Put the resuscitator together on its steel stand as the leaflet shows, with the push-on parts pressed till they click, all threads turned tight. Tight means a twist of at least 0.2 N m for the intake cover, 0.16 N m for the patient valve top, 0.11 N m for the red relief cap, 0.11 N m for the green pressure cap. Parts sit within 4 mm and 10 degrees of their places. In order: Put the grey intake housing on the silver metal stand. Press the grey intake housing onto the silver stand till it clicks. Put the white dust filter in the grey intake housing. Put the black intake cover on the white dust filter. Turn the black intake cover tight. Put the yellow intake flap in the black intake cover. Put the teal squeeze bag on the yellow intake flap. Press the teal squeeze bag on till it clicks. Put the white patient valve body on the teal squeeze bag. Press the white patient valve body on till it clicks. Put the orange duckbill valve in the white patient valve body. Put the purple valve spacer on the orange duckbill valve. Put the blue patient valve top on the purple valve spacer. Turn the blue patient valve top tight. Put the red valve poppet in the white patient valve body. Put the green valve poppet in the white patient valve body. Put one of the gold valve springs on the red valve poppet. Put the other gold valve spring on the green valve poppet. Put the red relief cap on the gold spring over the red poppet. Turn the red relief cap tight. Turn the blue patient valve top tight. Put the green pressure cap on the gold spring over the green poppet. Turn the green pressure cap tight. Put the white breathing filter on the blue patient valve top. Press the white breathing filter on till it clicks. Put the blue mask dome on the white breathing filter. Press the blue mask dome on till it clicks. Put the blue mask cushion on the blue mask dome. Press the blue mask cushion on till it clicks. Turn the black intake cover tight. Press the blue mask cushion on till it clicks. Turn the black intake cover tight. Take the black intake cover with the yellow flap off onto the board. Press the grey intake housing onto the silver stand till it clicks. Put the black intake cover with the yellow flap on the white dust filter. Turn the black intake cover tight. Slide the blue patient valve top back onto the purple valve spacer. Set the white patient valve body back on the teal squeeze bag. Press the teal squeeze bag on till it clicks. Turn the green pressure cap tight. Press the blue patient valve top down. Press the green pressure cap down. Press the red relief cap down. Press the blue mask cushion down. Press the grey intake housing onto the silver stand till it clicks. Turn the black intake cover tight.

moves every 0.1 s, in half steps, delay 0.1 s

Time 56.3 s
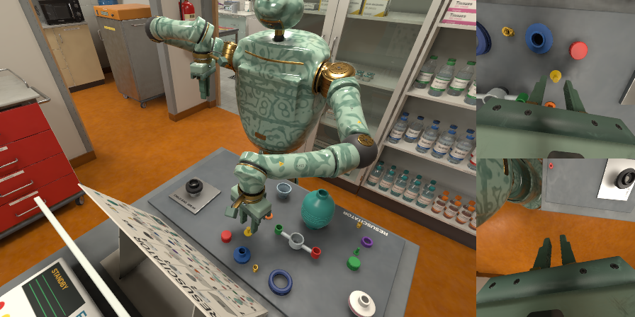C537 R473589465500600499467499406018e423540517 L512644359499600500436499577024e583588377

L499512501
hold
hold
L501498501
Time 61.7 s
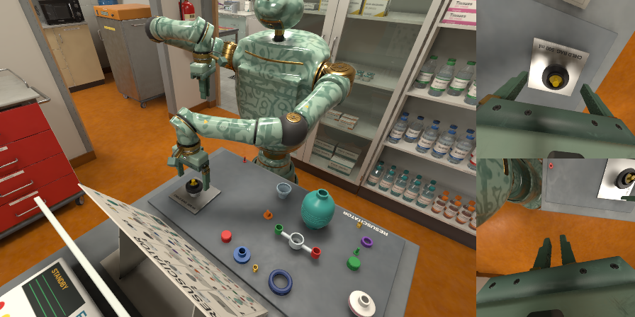C537 R473589465500600499467499406018e423540517 L467634397499600500419499559105e541580392

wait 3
L501490501
L503474500500498500500
L516460496500488500500e513468485
L539454488500476500500
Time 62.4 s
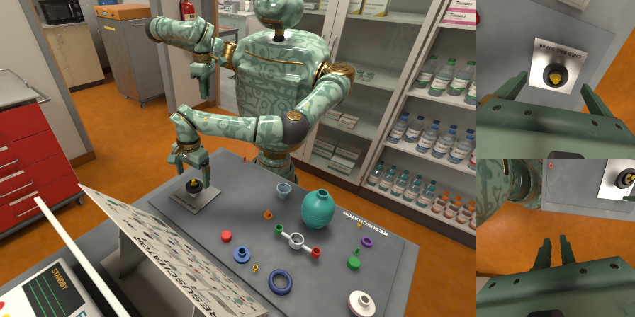C537 R473589465500600499467499406018e423540517 L468629397499600500417499556105e542577391

L563460482500468500500
L580472477501462499500
L586482474501462499500
L587484473501462499500
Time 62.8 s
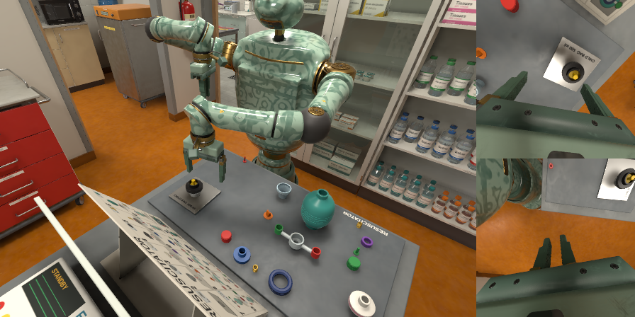C537 R473589465500600499467499406018e423540517 L483623392499600500406499534105e556571382

L588484474501462499500
L588484474501462499500
L588484474501460499500
L588486474501460499500
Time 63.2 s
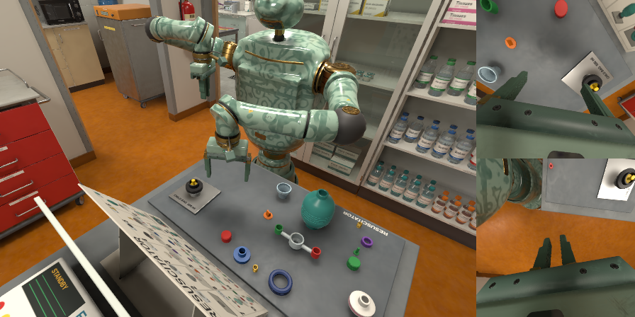C537 R473589465500600499467499406018e423540517 L501620387498600500400498507105e574567376

L588486474500462497500
L590486476500462497500
L588484474501462499500
L588484474501462499500
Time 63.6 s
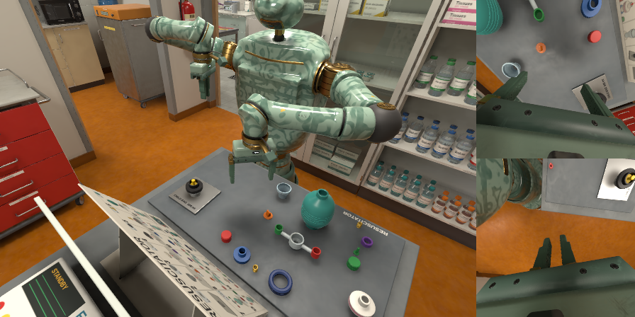C537 R473589465500600499467499406018e423540517 L519617381499600500402499480105e592563374

L590484473501462499500
L590484473499460499500
L588484474499460499500
L588486474501462499500
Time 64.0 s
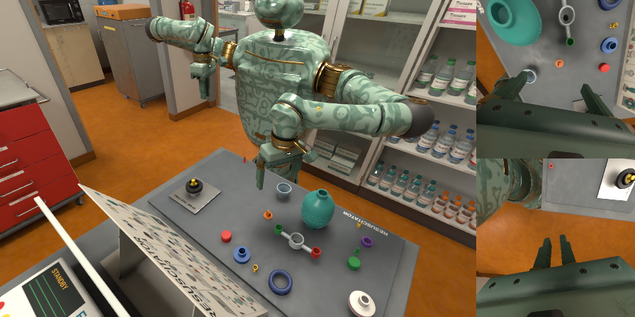C537 R473589465500600499467499406018e423540517 L537614376499600500412499453105e610561377

L588484474501462499500
L588484474501462499500
L584486475500464497500
L574488479500468497500
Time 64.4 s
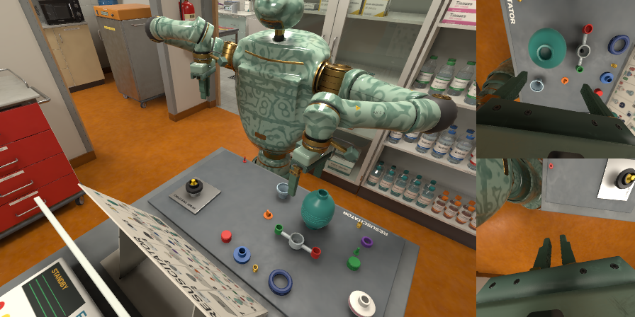C537 R473589465500600499467499406018e423540517 L555611370499600500427500431105e626562384

L557494485500476500500
L534508490500488500500
L517514495
L506508497500498497500
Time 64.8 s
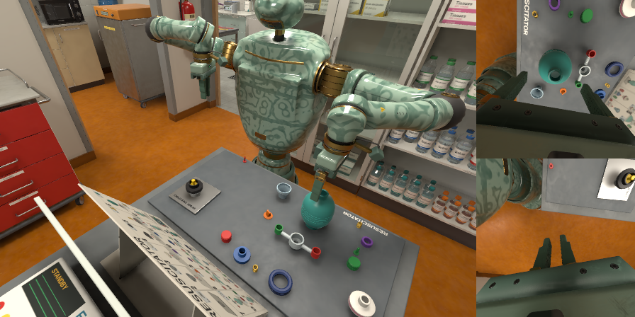C537 R473589465500600499467499406018e423540517 L563611367499600500435500424105e633563388

hold
hold
hold
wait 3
L500514503
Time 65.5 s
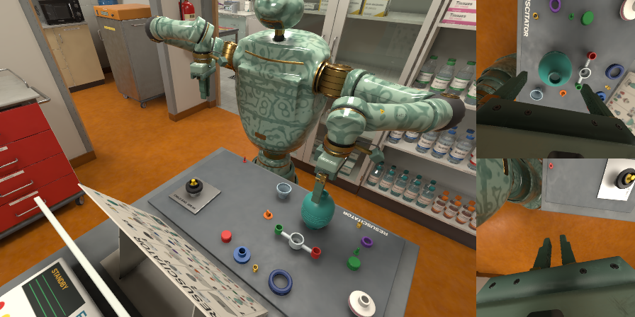C537 R473589465500600499467499406018e423540517 L563612367500600500436500423105e633563387

L501532504
L503552503499502501500
L503560500
L500560500
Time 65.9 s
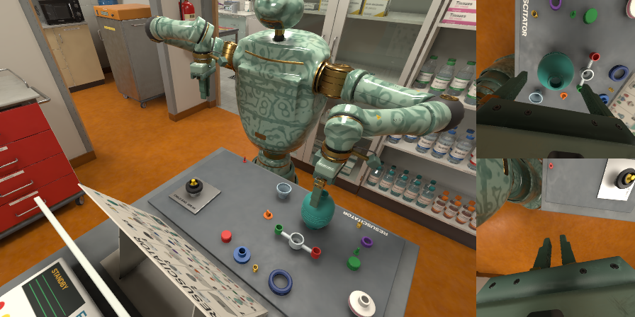C537 R473589465500600499467499406018e423540517 L563620368500600500435500424105e633565388

L500552500
L501538501
L501526501
hold
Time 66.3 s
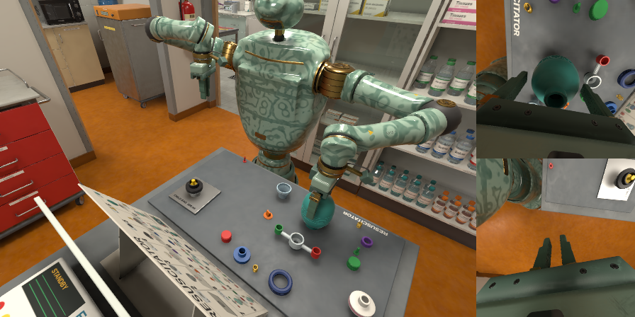C537 R473589465500600499467499406018e423540517 L563630367499600500435500424105e633568388

L500502500
hold
hold
L501500501500500500476
hold
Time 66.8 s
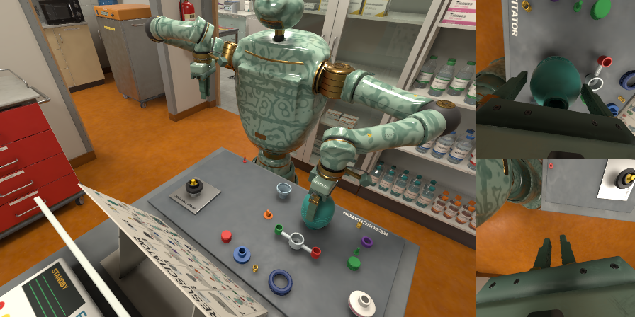C537 R473589465500600499467499406018e423540517 L563631367499600500435499424094e633568388

hold
hold
hold
hold
L500500500500500500497
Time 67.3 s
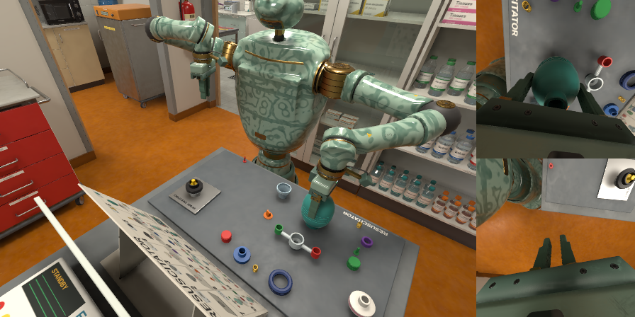C537 R473589465500600499467499406018e423540517 L563631367499600500435499424082e633568388

L500500500500500500496
L500500500500500500509
hold
hold
hold
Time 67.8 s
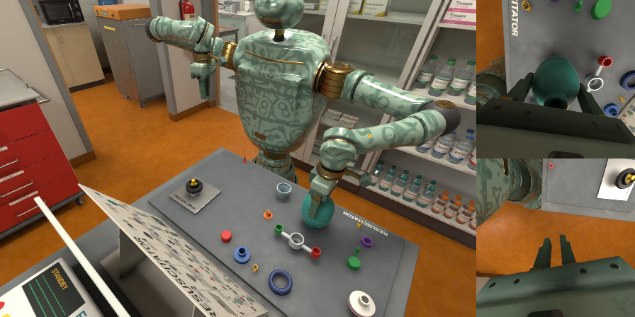C537 R473589465500600499467499406018e423540517 L563631367499600500435499424081e633568388

hold
L500484500500498500500
L496468501500492500500
L476456506501482499500
L453458511501472499500
